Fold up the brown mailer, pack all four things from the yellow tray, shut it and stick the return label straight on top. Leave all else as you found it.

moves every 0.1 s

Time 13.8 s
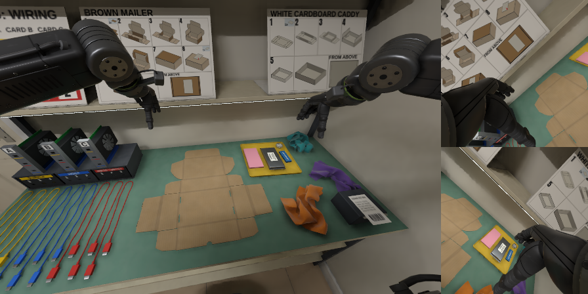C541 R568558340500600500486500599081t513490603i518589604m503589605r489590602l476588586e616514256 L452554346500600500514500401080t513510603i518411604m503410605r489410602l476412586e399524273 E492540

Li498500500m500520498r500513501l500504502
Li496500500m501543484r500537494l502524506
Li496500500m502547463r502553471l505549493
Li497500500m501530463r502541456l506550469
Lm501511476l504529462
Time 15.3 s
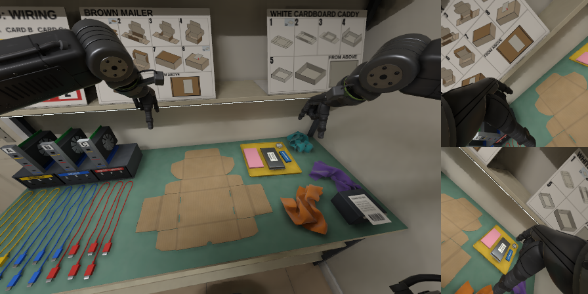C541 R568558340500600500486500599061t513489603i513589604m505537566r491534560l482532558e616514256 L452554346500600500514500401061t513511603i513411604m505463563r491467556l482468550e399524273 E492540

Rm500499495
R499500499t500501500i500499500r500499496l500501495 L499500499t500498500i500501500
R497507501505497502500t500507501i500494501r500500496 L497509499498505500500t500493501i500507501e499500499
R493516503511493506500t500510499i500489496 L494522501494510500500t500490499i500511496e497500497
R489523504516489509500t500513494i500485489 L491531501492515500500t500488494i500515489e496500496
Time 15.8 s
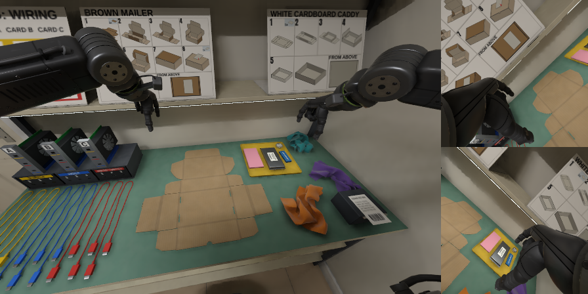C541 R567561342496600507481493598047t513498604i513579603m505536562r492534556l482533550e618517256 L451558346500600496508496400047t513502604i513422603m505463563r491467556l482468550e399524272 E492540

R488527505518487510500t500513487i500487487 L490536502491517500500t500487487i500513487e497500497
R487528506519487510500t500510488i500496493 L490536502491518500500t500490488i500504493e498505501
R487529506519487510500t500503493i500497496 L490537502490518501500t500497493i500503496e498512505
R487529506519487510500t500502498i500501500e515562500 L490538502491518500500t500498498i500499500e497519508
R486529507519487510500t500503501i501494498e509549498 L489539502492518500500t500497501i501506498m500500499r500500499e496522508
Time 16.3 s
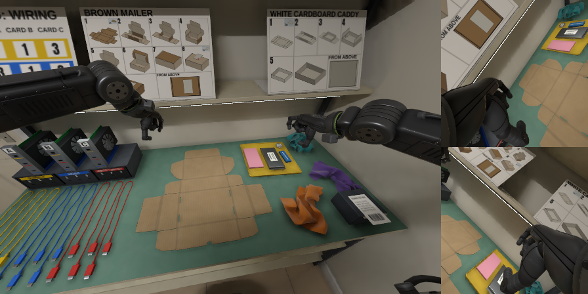C541 R562572345481594528468467589031t513509592i513569592m505536562r492534555l482533550e627541255 L448572347496599484485483403031t513491591i513431592m505463563r491467556l482468550e397527273 E492540

R484530507518486509500t500499500i500500499 L489540502493519499500t500501500i500500499e496523507
R484532506518485509500t500503500i500497500 L488541501495520499500t500497500i500502500e494529506
R484535507517484508500t499500498i499502500 L488542501498520498500t499500498i499498500
R484538508515483507500t500501499 L489542501500520496500t500499499m500500501
R484537509512483504500i500501500 L490538501502517496500
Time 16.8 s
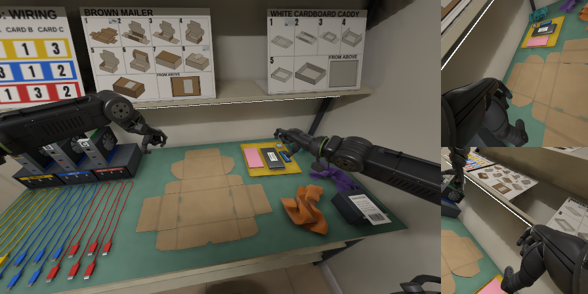C541 R554587350460580544455441567029t513511591i513568591m505536562r492534555l482533550e628556256 L443591348493598479455478414029t513489591i513432591m505463562r491467555l482468550e394539275 E492540

R485534511510484502500 L491533500503515496500
R484532511508485500500 L491529499504513496500
R482534512505483497500 L491529499505514494500
R480536513502481493500 L490531499507515493500
R479537513499479490500 L490533500508516492500
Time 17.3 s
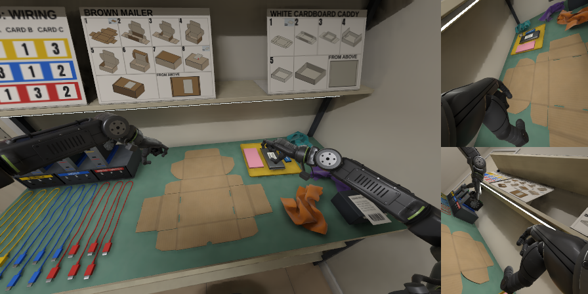C541 R548600355452578540441437551029t513511591i513568592m505536562r492534555l482533550e621582263 L440603349496599486438486423029t513489591i513432591m505463563r491467555l482468550e390549273 E492540

R479536513497480487500 L489534500510515491500
R480534512494481485500 L489534499510515491500
R481532512493483484500 L489533499511515491500
R482531512492484483500 L490533499511515491500e497530492
R482531512492484483500 L490534500511514491500e500529495
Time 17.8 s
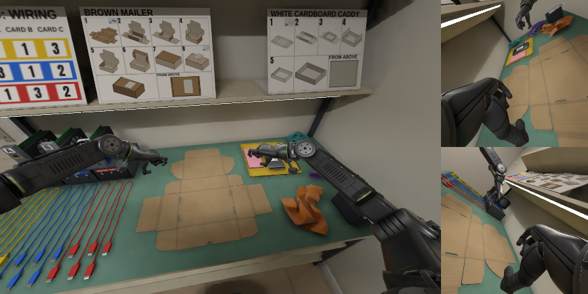C541 R539617361462590519416457534029t513511591i513568592m505536562r492534555l482533550e608592278 L436619349508600501420507440029t513489591i513432591m505463563r491467555l482468550e388562269 E492540

R482534513492484483500 L492538501511513491500
R481538513492485483500 L493544503510512492500
R482546513494488486500 L497549506507509494500
R483552513496491490500 L501552509504506497500
R485558513 L505552510
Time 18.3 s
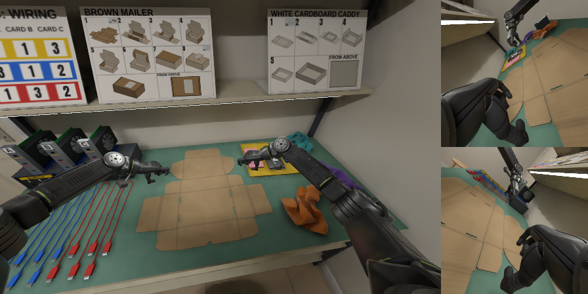C541 R532636366478597504405477520029t513511591i513568592m505536562r492534555l482533550e592594292 L435638352518598509414520453029t513489591i513432591m505463563r491467555l482468550e392576269 E492540

R487559511 L507551511
R491546507 L506538508501500500500
R495526503
R499510500501501499500 L502507500
R500502499
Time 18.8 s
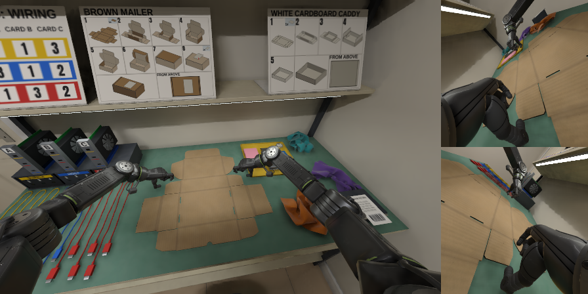C541 R529650369479598504404479520029t513511591i513568592m505536562r492534555l482533550e581599295 L436650355519598510414521454029t513489591i513432591m505463563r491467555l482468550e400585273 E492540

hold
L500499499
R500501499 L500502499
R498507498 L501507498e505501504
R497513497 L503513497
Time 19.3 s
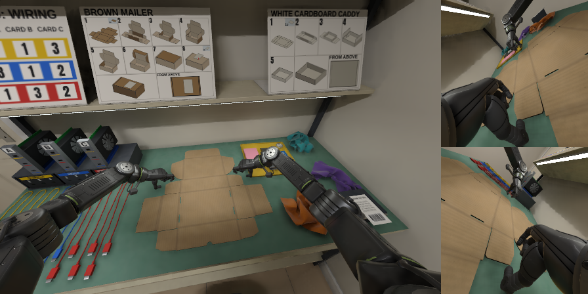C541 R529651369480598504404479520029t513511591i513568592m505536562r492534555l482533550e581599295 L436651355519598510414521454029t513489591i513432591m505463563r491467555l482468550e400585274 E492540

R495517496 L504516497
R495516496 L503516497500500501500
L502510498
R499504497
R500501498t499500500 Lt499500500
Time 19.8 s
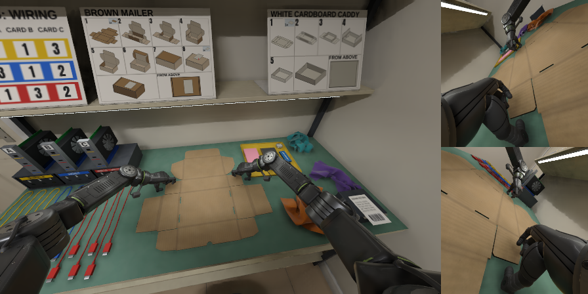C541 R528657368480598504404479520029t512511591i513568592m505536562r492534555l482533550e578601295 L437657355518598510414520454029t513489591i513432591m505463563r491467555l482468550e403588275 E492540

hold
hold
R495500499t500499500 L506501500t500501500
R490500498 L510501501
R487499497 L514499501
R487497497t501500500e498499502 L514497501t501500500
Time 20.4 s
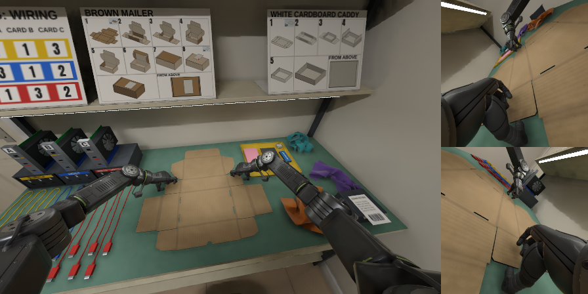C541 R525657368480598504404480520029t512510591i513568592m505536562r492534555l482533550e577601295 L439657355518598510414520454030t512490591i513432591m505463563r491467555l482468550e403588276 E492540

R489493497 L511493500
R491488498t502501500 L509488500
R491482497 L510482500t502497499
R489477497t504504498 L512477500t503495498
R483472496t504506497 L518473501t504493497
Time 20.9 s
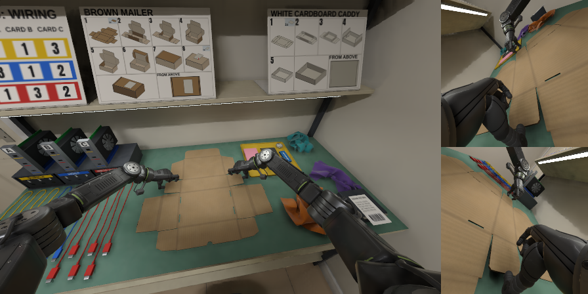C541 R523652367480598505404480520034t510506592i513568592m505536562r492534555l482533550e580600295 L442652355517598510414520454034t510495592i513432591m505463563r491467555l482468550e401585275 E492540

R477470495500501501500t505507497 L524471502500499499500
R469473495500505501500t505508497 L532473504500495499500t505491496e498482507
R464480496499509501500t506509497 L537478507500490499500t506491496e500482509
R461490497499515501500t506507497 L540489509500485499500t506492497e504482511
R461499499499519502500t506503498 L540499510500481499500t505496498e508480515
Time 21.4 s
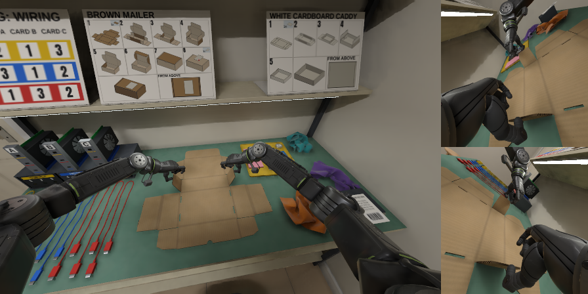C540 R514640368482598506405481526026t511514589i513568592m505536562r492534555l482533550e580598299 L450640359515598511417519448025t512486589i513432591m505463563r491467555l482468550e400577280 E492540

R463505499500523502500 L538506510500478498500t503501500e513472519
R466509499500523502500t502495501 L537510507500478497500t501504501e526455530
R471511499501522502500t501494501 L535510504500480496500t499505501e544439538
R477509497501520501500t500495501e488509497 L522507502502481498500t499505501e553441537
R481512496502518501500t499495500 L512509504502481501500t498505500e553459529
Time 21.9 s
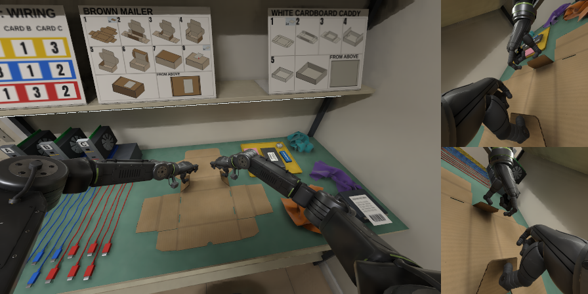C541 R500642366484598510418481553026t516514590i513568592m505536562r492534555l482533550e577601295 L467643360515598514436520426026t516486589i513432591m505463563r491467555l482468550e413558290 E492540

R481519497501518501500t498496500 L507517507502480503500t498504500e544488521
R482525499501517501500t498497500 L509526507501481503500t498503500e538508515
R484528499501513500500t498498500 L509530504500487502500t499503500
R491522499501507500500t498498499 L507523501t499502499
R500502498501501500500 L500503497500500501500
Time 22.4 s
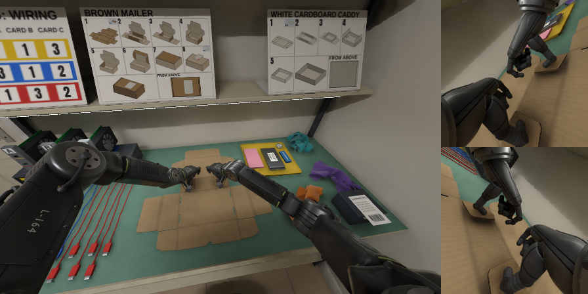C541 R493653366486598515432480571030t513509591i513568592m505536562r492534555l482533550e569608292 L471653363510598518455520413030t513490591i513432591m505463563r491467555l482468550e426558296 E492540

R509482499500495500500t499499499 L493483495500505500500t499501499
R516470499500488500500 L486470494500512500500
R521467499500482500500t500500499 L481467493500518500500t500501499
R526468500500478500500 L476468492500522500500
R531469498500477500500t501501500 L470470489500523500500t501499500
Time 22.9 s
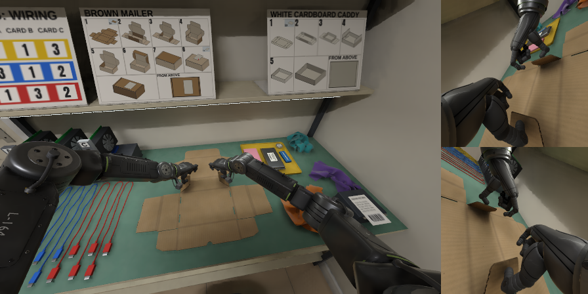C541 R498645366484598513423480561030t512510591i513568592m505536562r492534555l482533550e577601295 L467645361512598517444520420030t512490591i513432591m505463563r491467555l482468550e414555291 E492540

R536472493500477500500 L465473483500523500500e444527461
R539477483500479501500 L463477473500521500500e448527459
R540484470500482501500 L465485460501518500500e453517458
R541491460499485501500 L470491450500515500500e459509458
R541496453499487500500 L474496443500513500500e463506457
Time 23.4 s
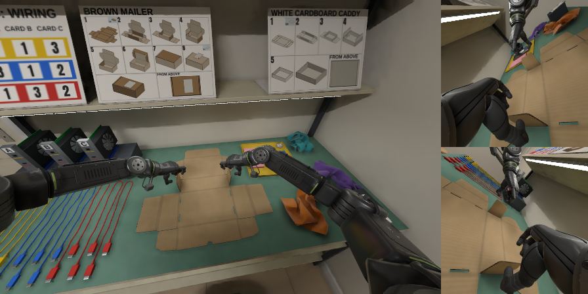C541 R514634358481598508408479534029t513510591i513568592m505536562r492534555l482533550e592595291 L453635349516598513422520441029t513489591i513432591m505463563r491467555l482468550e393560275 E492540

R540499450499488500500 L476498441500512500500e467503457
R538501449499489500500 L478501440499510500500
R535504447499491500500 L481504439499509499500
R531508445499494500500 L486508438
R527513444 L490512438
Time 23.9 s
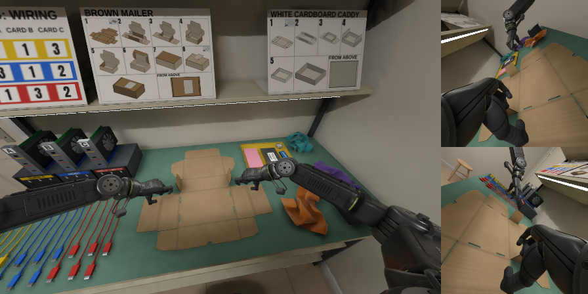C541 R530636338480598506405479521029t513510591i513568592m505536562r492534555l482533550e610591277 L444636325518598511415521452029t513489591i513432591m505463563r491467555l482468550e380562256 E492540

R523517443 L494516439e484500461
R519523445 L497523441
R513533451 L502533450
R507537461 L504537460
R503528476 L504528476
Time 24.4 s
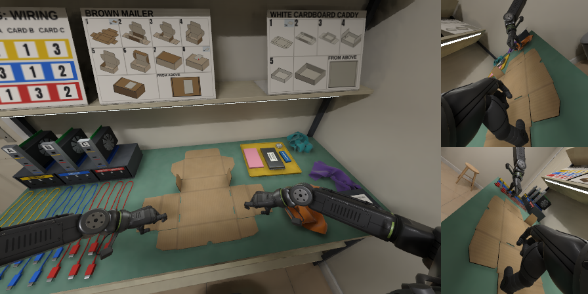C540 R537646317480598505404479520029t513510591i513568592m505536562r492534555l482533550e619586264 L443646303518598510414521453029t513489591i513432591m505463563r491467555l482468550e376565245 E492540

R501515488
hold
L500501498
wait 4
R500499499
hold
hold
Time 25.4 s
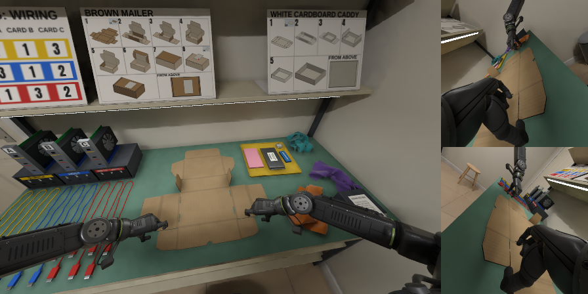C541 R537650314480598504404479520029t513510591i513568592m505536562r492534555l482533550e619587263 L444650300518598510414521453029t513489591i513432591m505463563r491467555l482468550e376567243 E492540

L501499499
Le500506496
Le499510491
Le499515486
Le500517485
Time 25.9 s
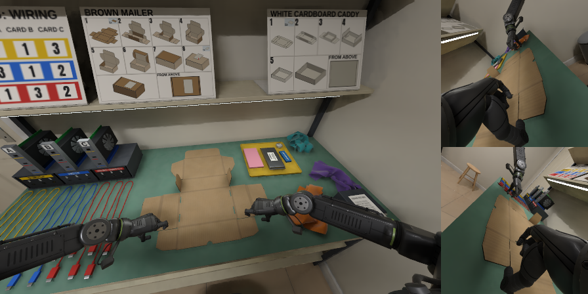C541 R537650314480598504404479520029t513510591i513568592m505536562r492534555l482533550e620586263 L444650300518598510414521453029t513489591i513432591m505463563r491467555l482468550e376569241 E492540

Le501518485
Le501517485
Le502518485
Le503519485
Le504520485
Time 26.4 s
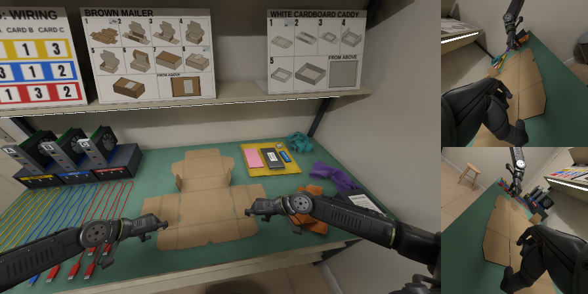C541 R537650314480598504404479520029t513510591i513568592m505536562r492534555l482533550e619586263 L444650300518598510414521453029t513489591i513432591m505463563r491467555l482468550e376576235 E492540

Le505521485
Le506522484
R500500499 L500500499e507523484
R499507499 L501507499e509524488
R497515499 L503515500501501501500e510523493
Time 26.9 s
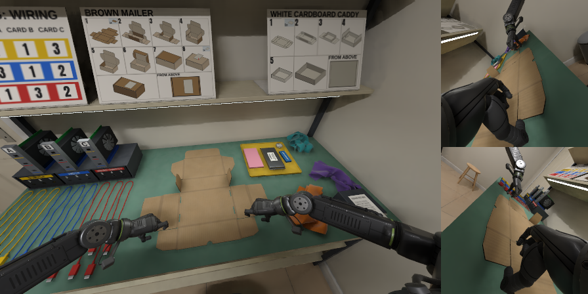C541 R537650314480598504404479520029t513510591i513568592m505536562r492534555l482533550e619587263 L444650300518598510414521453029t513489591i513432591m505463563r491467555l482468550e379585229 E492540

R494519498500499500500 L507518501
R492517498 L510517501
R490511498 L512511501
R488504498 L513505501
R488498497 L512497501
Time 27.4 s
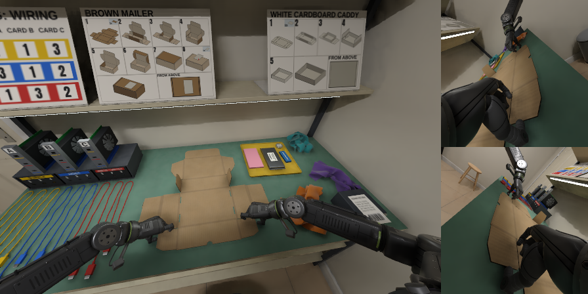C541 R533657314480598504404479519030t513510591i513568592m505536562r492534555l482533550e616592264 L448657301517598510414520454030t513490591i513432591m505463563r491467555l482468550e382592229 E492540

R490493497 L511493501
R491488498 L509489501
R491484498 L509485500
R488478497t503505498 L512478500t502495498
R483473496t503507497e500494508 L517472501t503493497
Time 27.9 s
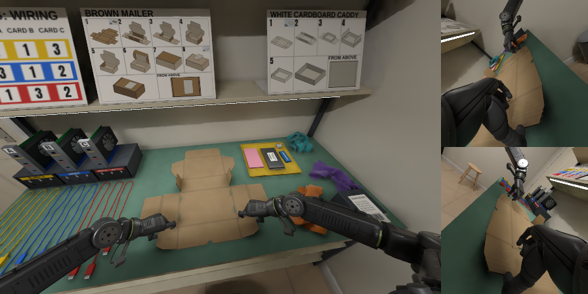C541 R531652313481598504404480519035t510505593i513568592m505536562r492534555l482533550e616591265 L450652301517598510413519454035t510495592i513432591m505463563r491467555l482468550e382591230 E492540

R476471496500503501500t504509497 L524470503500497498500t504491496
R469472496500506502500t505511496 L530472505500495498500t505490496
R463479496499511502500t506512496 L537480507500490498500t506489496
R459488497499515502500t506511496 L540489509500485498500t507490496
R459500499499520502500 L540500511500480498500
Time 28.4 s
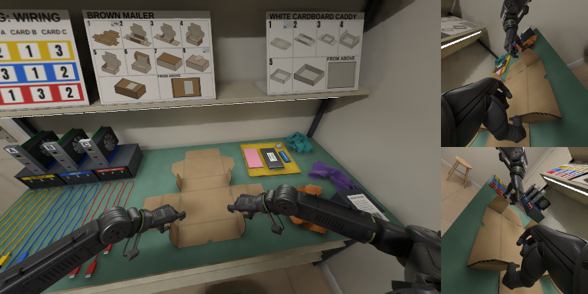C540 R518640313482598506407481530021t513519587i513568592m505536562r492534555l482533550e614593270 L462640305515598511419519445021t513481587i513432591m505463563r491467555l482468550e384594235 E492540

R462505500500523502500t504499499 L537505512501477498500t505501499
R467509501501525502500t502496501 L532509511501475498500t502504501
R470511500501526502500t501494501 L529511509502474499500t500506501
R474516499501525501500t499494501 L526516506501474499500t499506501
R477522498501524501500t498494501 L523522504501476500500t498507501
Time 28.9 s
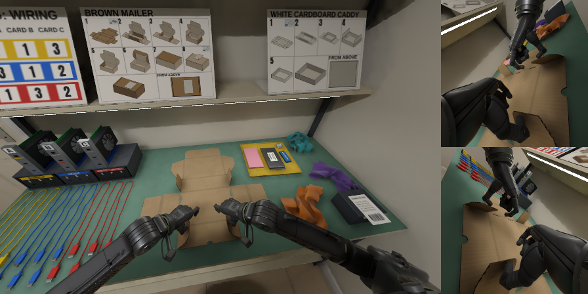C541 R506644312483598511420480557025t516515589i513568592m505536562r492534555l482533550e600611263 L474644307512598516440520422025t516485589i513432591m505463563r491467555l482468550e399613233 E492540

R481528499501519500500t498495501 L519528504501481500500t498506501
R485529498501513500500t498496500 L515529503501487500500t498505500
R493516498t499497500 L507516501
R501499499501502500500t499497500 L499499498501499500500
R510482500501494500500 L490482496500506501500
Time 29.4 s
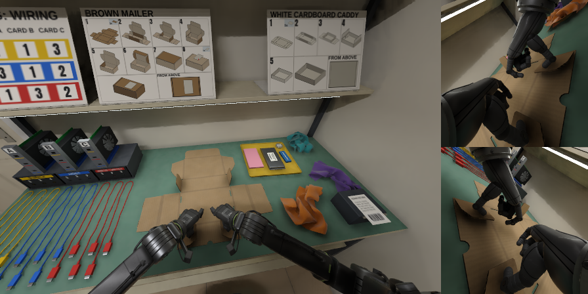C541 R501651312485598515432479570031t513509591i513568592m505536562r492534555l482533550e591620256 L479651309510598518454521413031t513491591i513432591m505463563r491467555l482468550e410621229 E492540

R517472500500487500500t499499499 L484472495500513501500t499501499
R523468500500481500500 L479468494500519500500
R528468500500478500500 L474468492500523500500
R534470502500476500500t500501500 L467470492500524500500t500499500
R539473506499476500500 L460473494500524500500
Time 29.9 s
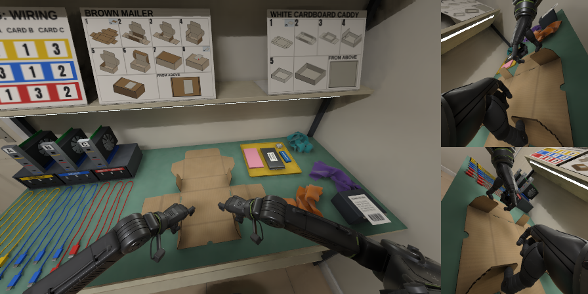C541 R512639312482598511415479548030t512510591i513568592m505536562r492534555l482533550e605605265 L468639306513598516432520430030t512490591i513432591m505463563r491467555l482468550e393607233 E492540

R545480516499479500500 L453480502499521499500
R549487526499483500500 L446487511499517499500
R552493535500487500500 L441493518499513499500
R552496539500489501500 L438496522500511499500
R552499540500490501500 L439499523501510499500
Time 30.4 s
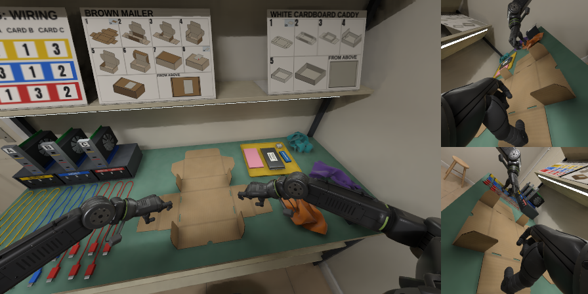C541 R532635324481598506406480527030t512510591i513568592m505536562r492534555l482533550e617585269 L446635311517598511418520447030t513490591i513432591m505463563r491467555l482468550e380587234 E492540

R550504539500491501500 L440503523501509499500
R545514537500493501500 L445515523500507500500
R540527535 L451526523500505500500
R536536534501498500500 L456536522
R533540531 L460540520
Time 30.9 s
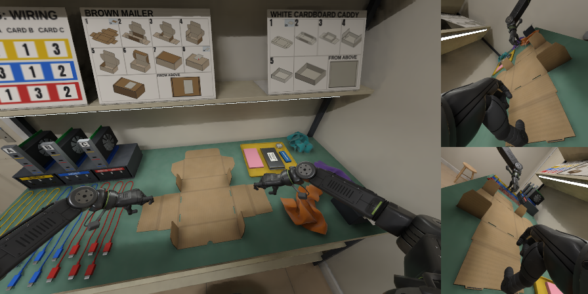C541 R550644340479598504404478520030t512510591i513568592m505536562r492534555l482533550e615588271 L424644321519598510414521454030t513490591i513432591m505463563r491467555l482468550e382589237 E492540

R524531521 L471531513
R513518510 L485518506
hold
R501501500500500499500
R500500499 L500500499
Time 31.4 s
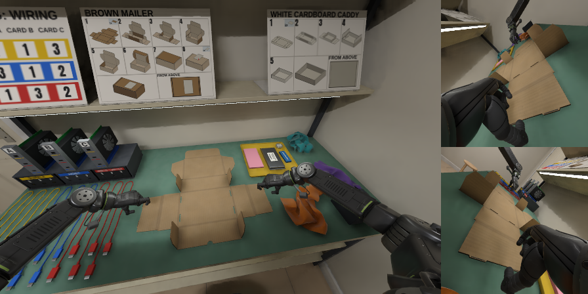C541 R555650344479598504404479520030t512510591i513568592m505536562r492534555l482533550e611592274 L418650324518598510414521454030t513490591i513432591m505463563r491467555l482468550e385593240 E492540

hold
hold
R499508500 L501508500
R498515500 L503516501500499500500
R496519500 L505520501
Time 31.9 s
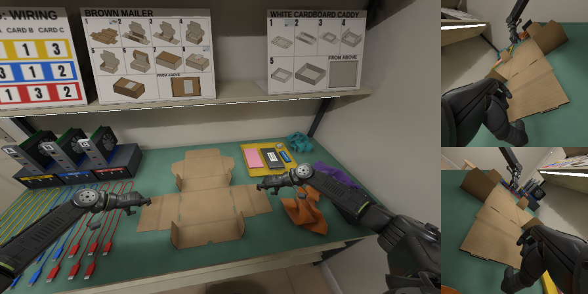C541 R554653344479598504404479520030t512510591i513568592m505536562r492534555l482533550e610593274 L419653325518598510414521454030t513490591i513432591m505463563r491467555l482468550e386594241 E492540

R493518500 L508518502
R490512499501500499500 L510511502
R488505498 L512504501
R489497497 L511497500
R490492498t501501500 L510493500
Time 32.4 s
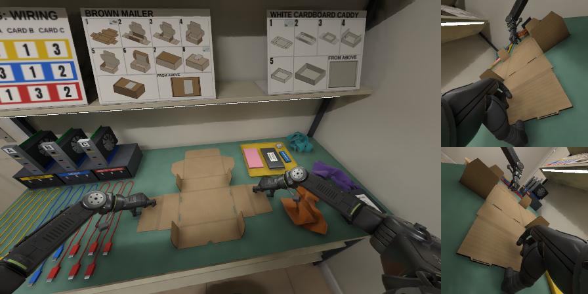C541 R550657344481598504404480519030t512510591i513568592m505536562r492534555l482533550e607596275 L423656325518598510414520453030t512490591i513432591m505463563r491467555l482468550e388597242 E492540

R493486499 L507487501t501500500
R493481498500500501500 L507482500t501498499
R490477497 L510477500t502497499
R485474496t502504498 L515474501t503496498
R479474496 L522474502t503495498
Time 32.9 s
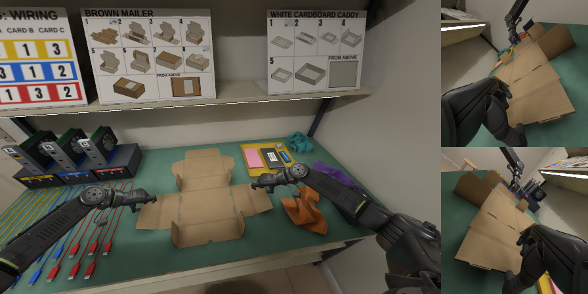C541 R548648344481598505404480519033t510507592i513568592m505536562r492534555l482533550e609593275 L425648326517598510414520453033t510493592i513432591m505463563r491467555l482468550e386594242 E492540

R472477495t504506498 L529477503t504494497
R467484494t505507497 L535484504t505493497
R462491494t506508498 L539491506t506492497
R460500494t507507498 L541500506
R460508495t507504498 L541508507t506496498
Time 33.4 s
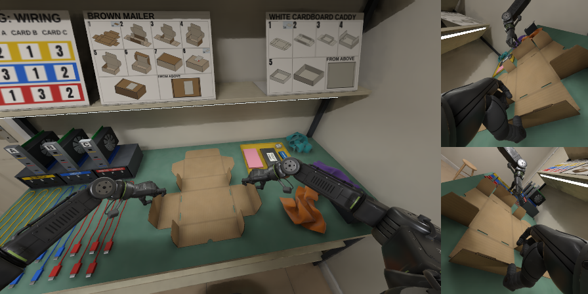C540 R535640344481598505404481519022t512518588i513568592m505536562r492534555l482533550e608592280 L438640329516598510414519453021t512481587i513432591m505463563r491467555l482468550e386593247 E492540

R463514496t506499500 L537514507t505502500e510512511
R468515496t505494502e488511507 L531515506t504507502
R485504498t502494502 L515503503t501506501
R504495497t500495501 L497495496t499505501
R522494499t499495501 L480494493t498505501
